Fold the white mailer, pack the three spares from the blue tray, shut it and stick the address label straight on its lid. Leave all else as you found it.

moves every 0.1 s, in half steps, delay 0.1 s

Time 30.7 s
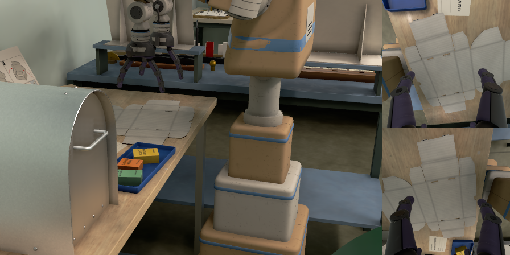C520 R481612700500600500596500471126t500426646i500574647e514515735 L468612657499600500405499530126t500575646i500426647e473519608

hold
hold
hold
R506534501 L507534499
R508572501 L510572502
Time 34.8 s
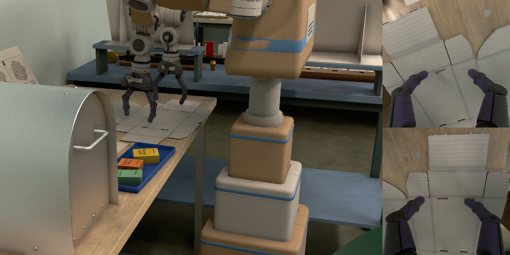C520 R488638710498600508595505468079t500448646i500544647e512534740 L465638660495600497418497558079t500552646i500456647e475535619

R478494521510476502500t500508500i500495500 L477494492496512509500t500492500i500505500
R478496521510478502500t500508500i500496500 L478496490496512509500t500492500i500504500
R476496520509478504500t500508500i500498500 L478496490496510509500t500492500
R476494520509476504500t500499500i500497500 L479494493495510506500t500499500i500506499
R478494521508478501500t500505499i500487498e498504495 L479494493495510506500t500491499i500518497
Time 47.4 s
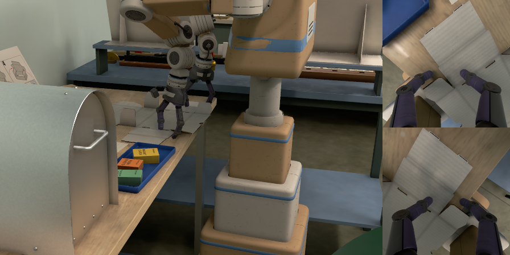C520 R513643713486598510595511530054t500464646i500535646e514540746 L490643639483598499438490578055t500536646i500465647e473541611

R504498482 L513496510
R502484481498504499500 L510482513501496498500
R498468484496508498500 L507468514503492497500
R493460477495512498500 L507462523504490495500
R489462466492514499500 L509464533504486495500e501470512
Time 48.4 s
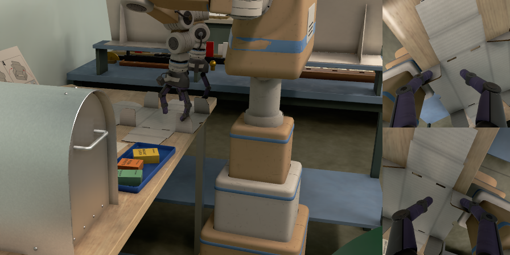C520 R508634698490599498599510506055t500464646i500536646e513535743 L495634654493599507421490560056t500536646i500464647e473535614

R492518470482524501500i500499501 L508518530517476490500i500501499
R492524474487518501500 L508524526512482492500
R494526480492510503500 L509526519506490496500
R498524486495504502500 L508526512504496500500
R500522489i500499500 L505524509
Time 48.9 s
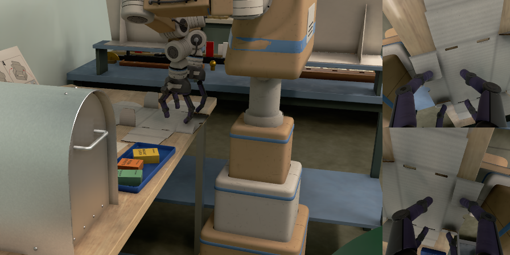C520 R505640690488599488599510488055t500464646i500535647e514543745 L497640662497599516412490546054t500536646i500465646e473543612

R502512495 L503512503
R503500499 L501500498i500499501
R504484506e500482504 L499484493i500499502
R506464516502500501500i500501500 L497462483499500502500
R509448524506494501500i500501500 L494446475497506503500i500499501
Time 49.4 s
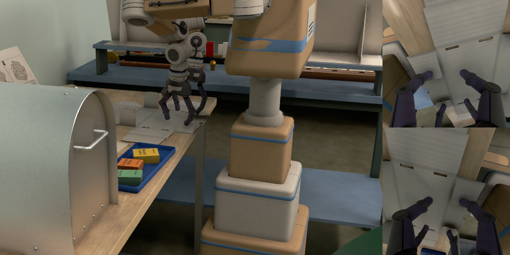C520 R505640691488598487599510488054t500464646i500535647e514543745 L496640662497599517412490546055t500536646i500464646e473545612

R513440525509488500500 L495440472493512506500
R512436527511486500500 L494436469490514507500
R510440526511486500500 L495440472489512504500e502440496
R508460517507492499500 L497462483492508503500
L501486494
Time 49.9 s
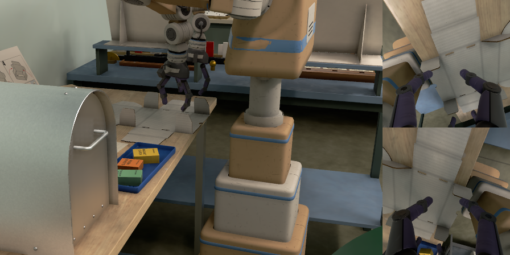C520 R508625698489599494599511499054t500464646i500535647e515530748 L494625654494599511417489554056t500536646i500464647e472530609

L503496499
hold
Lt500499501i500502500
R487498518504496500500 L493490515t500495501i500505500
R466498553510490502500 L480480539501500498500
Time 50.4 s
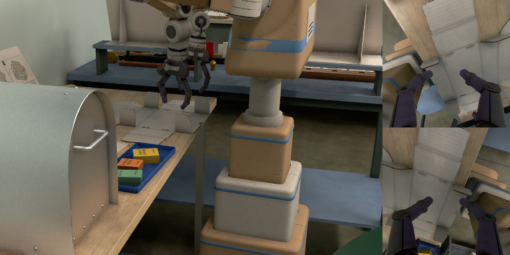C520 R508624699490599495599510500054t500464646i500535647e515528748 L494624654494599510417490555054t500536646i500465647e472529609

R453496575514486502500 L464482552504494495500t500495500i500505500
R450496583516486503500 L453494551508488492500t500494500i500506500
R449496580516486503500 L447504546509484489500t500494500i500506500
R447496579516486503500 L443506545512482488500t500494500i500506500
R449496580516486503500e510486513 L445504545511482490500t500494500i500506500
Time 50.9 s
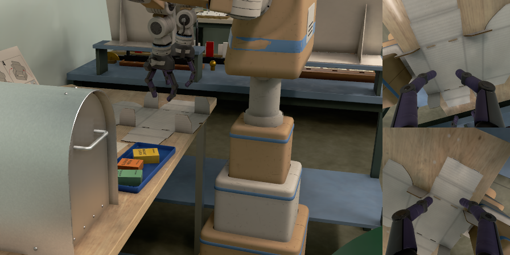C520 R494624719488599506598511514054t500464646i500535647e519525756 L482623668501599515412493547037t500527646i500473647e472529610

R449496580517484506500 L445504545511482490500t500494500i500506500
R452496577517484506500 L447504544511482490500t500494500i500506500
R449496580516486503500 L445506545511482490500t500494500i500506500
R462496560512490503500 L460504535510486493500t500494500i500506500
R486498527 L485500515505494498500t500494500i500506500
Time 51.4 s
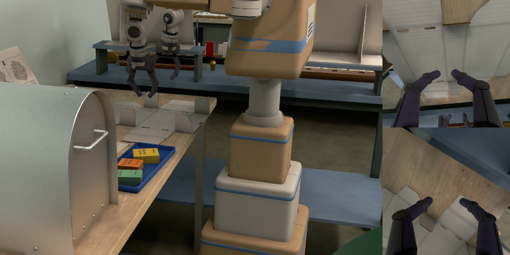C520 R479624741484597518595510529054t500464646i500535647e521523759 L467625680508597525405500532020t500517646i500481647e473535613

L500496500t500494500i500506500
R503496497502500501500 Lt500494500i500506500
R503496497 Lt500494500i500506500
L503498499t500494500i500506500
R503498497 Li500506500
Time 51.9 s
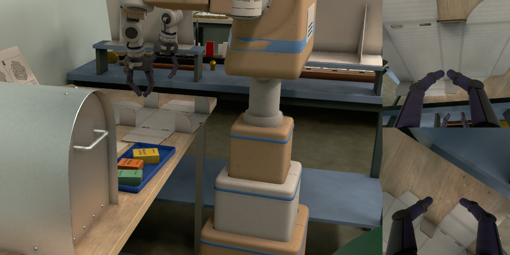C520 R478624743483596520595511530054t500464646i500535647e521523759 L466625681508596526405500530002t500508646i500490647e473536614

Lt500497499i500504498 B499500499
Lt500492496i500512494 B497500499
B496500499
Lt500496498i500506498 B495501498
Li500506498 B494501498
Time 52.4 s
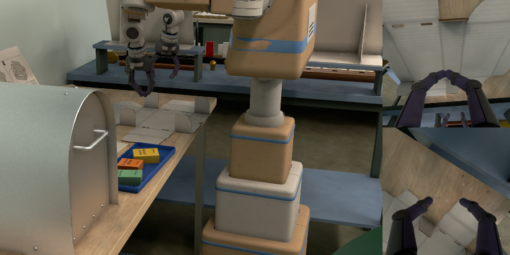C520 R480624743483596520595510530054t500464646i500535647e522523759 L467625681508596526405500531000t500505646i500493646e474536614

Li500505498 B493501498
B492501497
Lt500497499 B491501497
B490501497
B490501497
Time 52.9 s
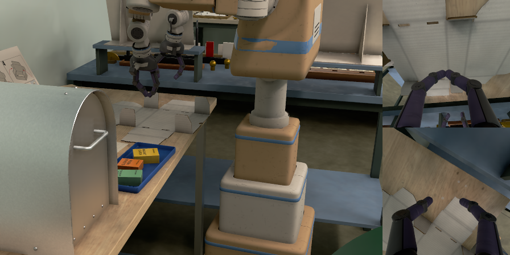C520 R485624742483596520595510529054t500464646i500535647e527523758 L471625680508596526405500532000t500505646i500493647e477536613

Lt500497498 B490501496
Li500505498 B490501496
B489501497
B490501497
B491501497
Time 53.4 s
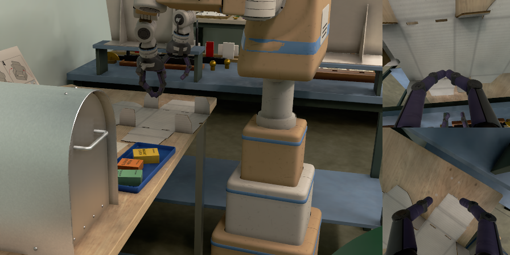C520 R491624741484596520596511527054t500464646i500535647e533523756 L477625680509596526406500533000t500506646i500493647e482536612

Lt500497499 B491501497
Li500504498 B491501497
Lt500498499 B492501497
B494501498
B494501498
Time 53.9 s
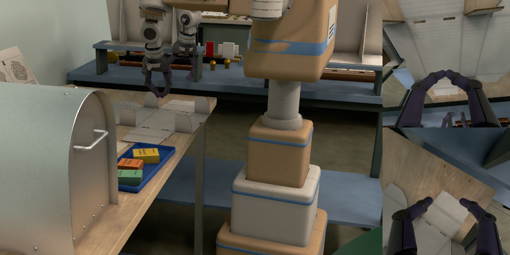C520 R497624740484596521596511526054t500464646i500535647e539523754 L482625679509596526406500534000t500506646i500493646e486536611

B496501499
B497500499
hold
B498501499
B494501498
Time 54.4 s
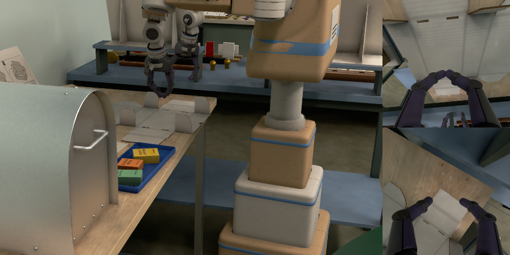C520 R498624739484596521596511526054t500464646i500535647e541523754 L483625678509596526406500534000t500506646i500493646e488536611

B490501497
B492501498
hold
hold
R487524499500496500500e494532499 L495526496500496500500
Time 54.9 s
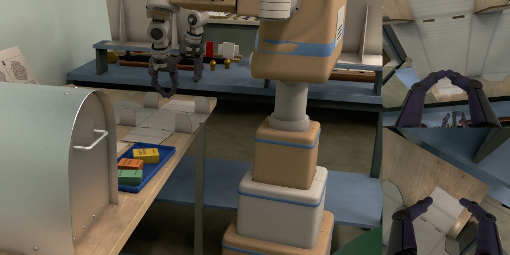C520 R502623738484596521596511525054t500464646i500535647e545523752 L487624677509596526406499535000t500506646i500493646e490536610

R482546496500494500500e489552495 L495552491500494500500
R481556494500494500500 L496562489500492500500
R481556494500494500500 L495560491500492500500
R488552497501494503500e492548488 L497548492
R498548499e499554497 L500536496
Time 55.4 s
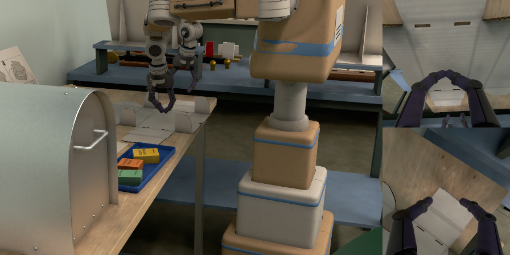C520 R497637738484597520595510530054t500464646i500535647e542534750 L485639676509596526404501529000t500506646i500493646e491544610

R503532499499500502500 L503526497
R503520497 L503522499i500503498
R501506494 L503514499
R500500491 L503512497t500496498i500508497
R495500487 Lt500490495i500517492
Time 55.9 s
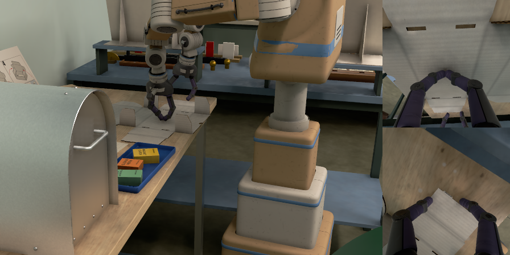C520 R497644737483597520595510531054t500464646i500535647e542542749 L484644676508596526404500529000t500505645i500492646e492549611

R492500483 Lt500485492i500524488
R491498485
R490496487 Lt500485493
R493490486497500501500
R499482488496500500500i500495499
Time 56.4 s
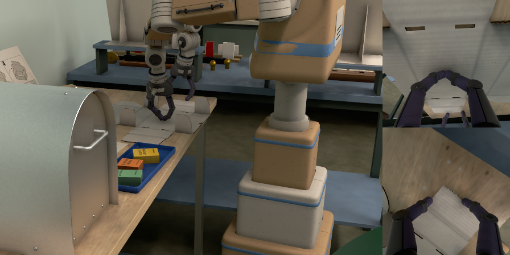C520 R494643735483597520595510531060t500464646i500540647e540542746 L484644676508596526404500529000t500504644i500493645e493549612

R501474487492500499500i500493499 Li500523488
R502466486490500498500i500491499 Lt500485493i500524488
R502464481492500499500i500490499
R501466478494502499500i500489498
R501470474494502499500i500489498
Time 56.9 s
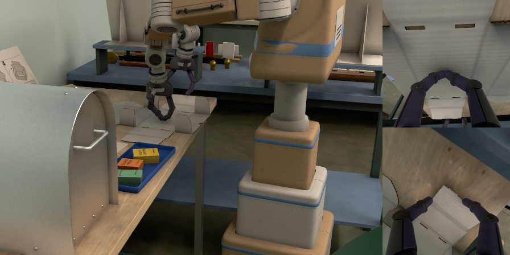C520 R495637734484598515594510532059t500464646i500540647e541538749 L484644676508596526404500529000t500503644i500493645e492549611

R498472471i500489498
R497476468
R497482468i500490499 L506512496501500498500
R494486469
R494488473
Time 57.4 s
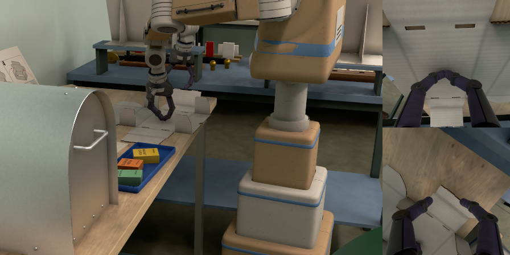C520 R494630728485598514594510531054t500464646i500535645e540534747 L484644676508596527404500529000t500503644i500493645e492549611

R498484495i500492500
R503482517498502499500i500493501
R516492529498514495500i500502501
R525506528495526491500i500506501
R530516526494530489500i500507500e503508508
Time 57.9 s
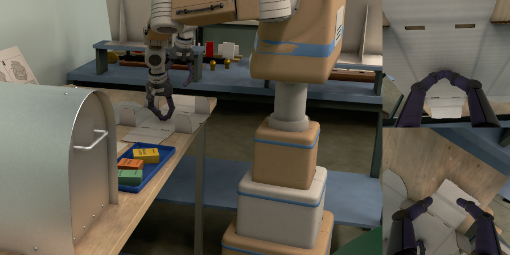C520 R496628731489598513597508524049t500464646i500530646e541532748 L484644676508596527404500529000t500503644i500493645e492550611

R531518525495530487500e499508502
R528516526497532488500
R528516526496532489500i500501500
R521518522498532495500
R511522520500532500500
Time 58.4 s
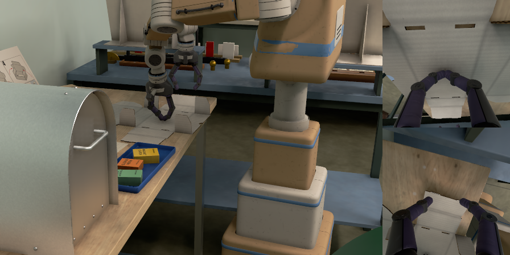C520 R503634738503599510600498494055t500464646i500535646e542536751 L484644676508596527404500529000t500503644i500493645e493549611

R507522518501532503500
R508520517501530503500
R504510511501520503500
R504502502
hold
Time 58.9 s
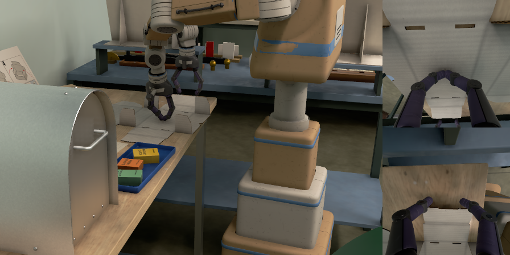C520 R504639742503599509596500470055t500464646i500535646e544541753 L484644676508596527404500529000t500503644i500493645e492549611

hold
R507518494502500501500
R509534489
R506526483
R498504479
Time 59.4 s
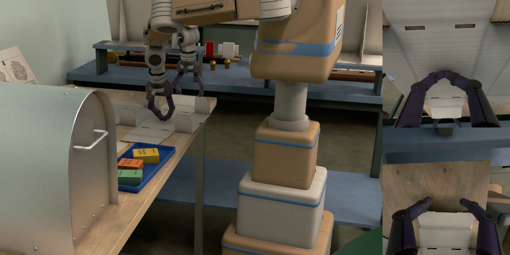C520 R506644741503599510596500470055t500464646i500535646e544543752 L484644676508596527404500529000t500503644i500493645e492549611

R495484478
R494470475
R491462465
R489458456
R485452450497500501500i500500501
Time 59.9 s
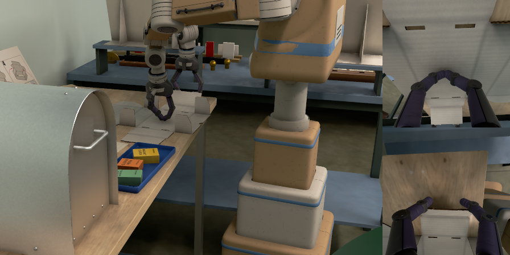C520 R504638735503599510595501470055t500464646i500536646e542542750 L484644676508596527404500529000t500503644i500493645e492549611

R484448447493500501500e488464477
R486450448482500505500e498460499
R486454448473500507500t500499500i500499500
R487460450467500509500
R488466453470500508500i500499500
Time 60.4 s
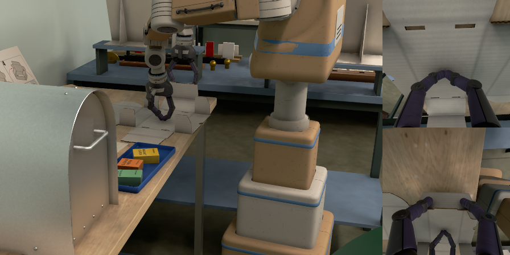C520 R499626720498600495595500470055t500464646i500536647e541533749 L484644676508596527404500529000t500503644i500493645e493549611

R486472448473500507500i500499500
R484480443477500507500
R483490440485500504500
R482496437
R484506443
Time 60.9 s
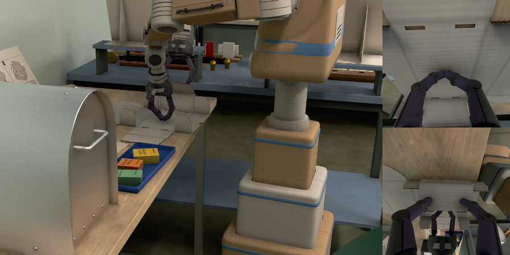C520 R495621705493597476595500470055t500464646i500536647e543534751 L484644676508596527404500529000t500503644i500493645e493549611

R486512452
R493508471
R501498494
R507474514
R509450524
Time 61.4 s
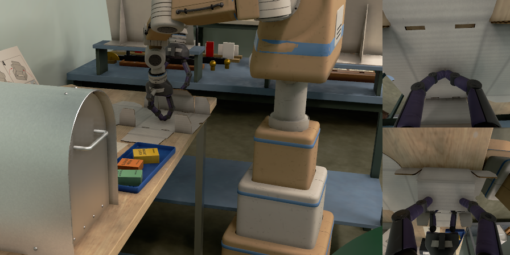C520 R492622698493597476595500470055t500464646i500535647e539536744 L484644676508596527404500529000t500503644i500493645e493549611

R510438522i500500499
R507444514
R504466506
R502488501500500500500i500501500
hold
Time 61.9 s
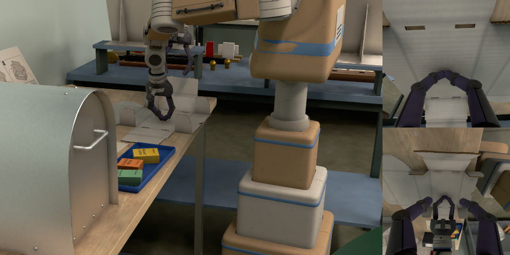C520 R494610702492597476595500470055t500464646i500535646e542528749 L484644676508596527404500529000t500503644i500493645e493549611

hold
R495502476t500505500i500496500 L506464496i500524488
R487504455 L508422492498498499500t500493496i500516493
R486504443499500502500t500505500i500496500 L511414481498480499500t500506499i500499498
R488506444t500505500i500496500 L524438467495458496500t500515501i500488500
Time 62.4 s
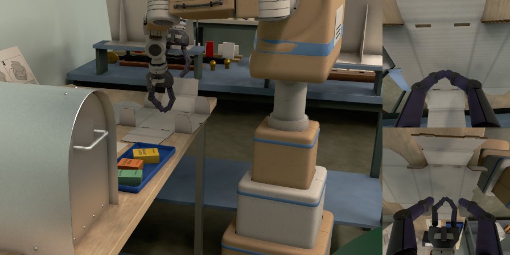C520 R491611696492597475595500470048t500468646i500532646e540529745 L484634675507596526404500526000t500505645i500493646e491544609

R488508449497498501500t500505500i500496500 L532460457492438494500t500515501i500486501
R489512456t500505500i500496500 L535474452490426493500i500488502
R493530471497500501500t500505500i500496500 L537478451490420493500e494496480
R498546486t500505500i500496500e493528486 L538480449490418493500e499494488
R501552494497500503500t500505500i500496500 L537480451490418493500e499480502
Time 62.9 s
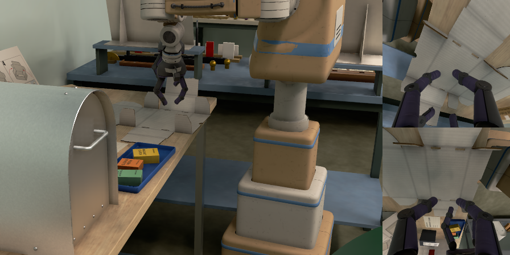C520 R488617685492596473596500471036t500475646i500527646e536533735 L493626663497598521407505464023t500521646i500481647e487540599

R502552495497500503500t500505500i500496500 L537480451490420493500e501458512
R502552496497500503500t500504500i500496500 L535480450488422492500e503448512
R500552496497500503500t500504500i500496500 L535484450488422492500e506450516
R501554494497500503500t500504500i500496500 L530508458490436493500e506478516
R501552494497502503500t500504500i500496500 L521532472494456495500e503512512
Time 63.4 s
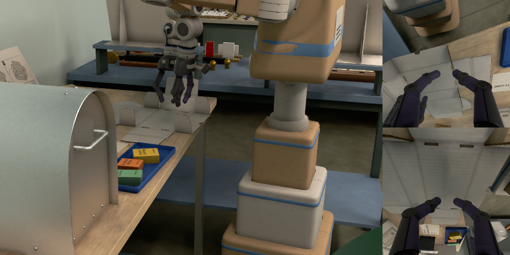C520 R487632683491595470596500471023t500482646i500522646e535542733 L501622650492599508456503410024t500521646i500480647e488530601

R502550496t500504500i500496500 L514544484496476498500e500528511
R503544499t500504500i500502500 L505542494498492499500
R503532499t500504500 L503532499
R504526500500500500500t500504500 L503524499
R504520502t500504500 L503516499
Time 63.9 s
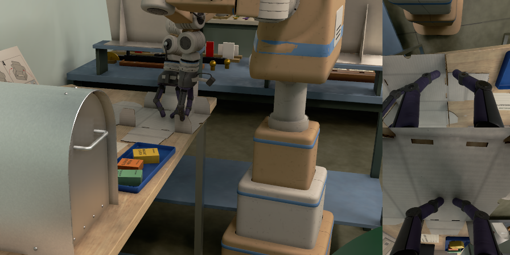C520 R487644682490595469595500470016t500488646i500521646e536551730 L503633647493600504470502405024t500521646i500480647e488536603

R506522501t500503501 L503510499
R506524501t500503501i500501501 L500504500
Rt500503501i500502501
Rt500503501 L500498500
Rt500501500i500498500
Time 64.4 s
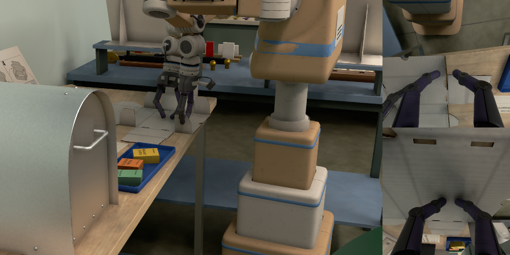C520 R486644683489594469595501470016t500493645i500525646e536552729 L503635647493600504470502405024t500521646i500480647e488538603

Rt500505497i500488497 Lt500495500i500505500
Rt500511494i500479494
Rt500513494i500476493 Lt500495500i500505500
Lt500495500i500505500
Rt500507498 Lt500495500i500505500
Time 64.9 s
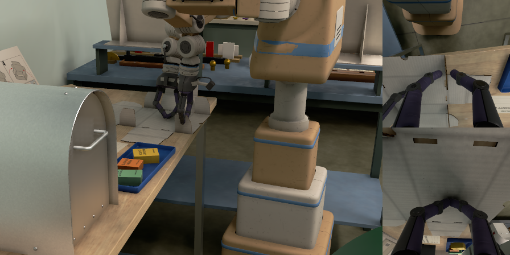C520 R486645683489594469595501470000t500500641i500512642e536553729 L503635647493600504470502405014t500516646i500485647e488538603

Ri500489497 Lt500495500i500505500
Rt500508498 Lt500495500i500506500
Ri500488496 Lt500495500i500506500
Rt500509497 Lt500495500i500506500
Lt500499499i500503498
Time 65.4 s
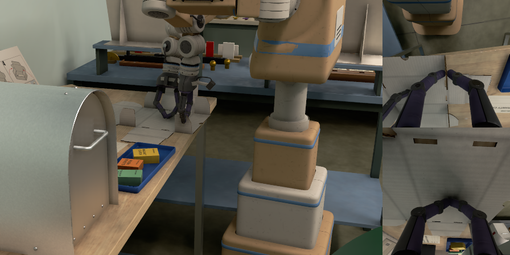C520 R486645683489594469595501470000t500500641i500512642e536552729 L503635647493600504470502405001t500509646i500491647e488538603

Ri500487495 Lt500495497i500510495
Lt500490494i500516491
Lt500488494i500517491
L504498500
L504496500
L500492500502500501500
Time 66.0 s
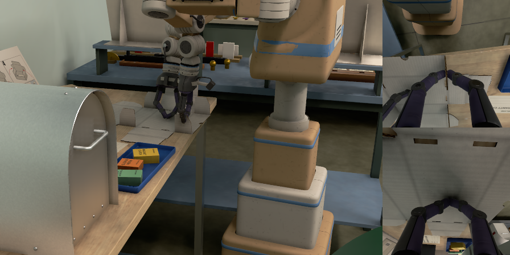C520 R486645683489594469595501470000t500501642i500512643e536552729 L504635647493600504470502405000t500508645i500493646e488538604

L492486503
L482482505502502501500
L472480509503502499500
L462482512504500500500
L455486513
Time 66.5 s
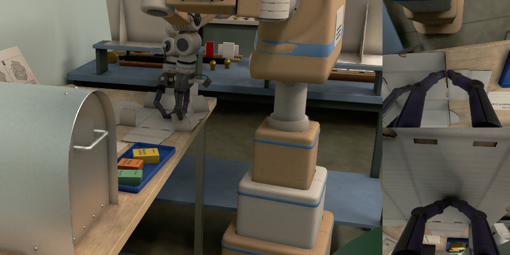C520 R486645683489594469595501470000t500501642i500512643e536552729 L500633648493600506469503405000t500508645i500493646e488537602

L450494515504500500500
L447504516504500500500
Rt500509496 L452514514504500500500
L457520514504500502500
L463526510504500502500
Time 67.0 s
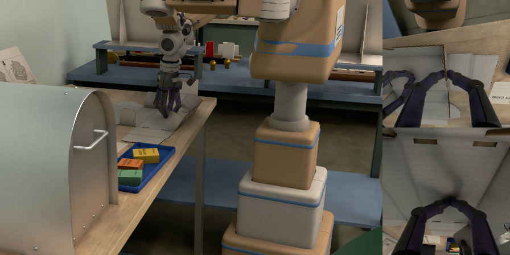C520 R486645683489594469595501470000t500501642i500512643e536552729 L488634652495599509469507405000t500507645i500493646e487537599

L470526508
L482520505
L490514502
L496508500
hold
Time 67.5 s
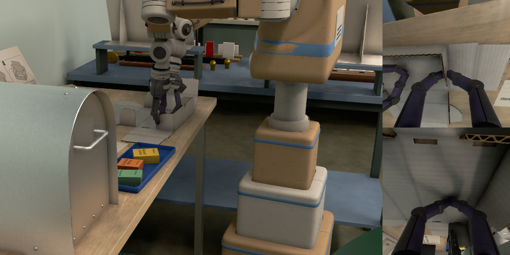C520 R486645683489594469595501470000t500501642i500512643e536552729 L482639654495599511469509405000t500507645i500493646e487542600

hold
L496504500t500495498i500508497
L496502500t500501500i500501500
L496500498t500502500i500498500e501494503
L498498499t500504500i500496500
L503494499t500511500i500489500
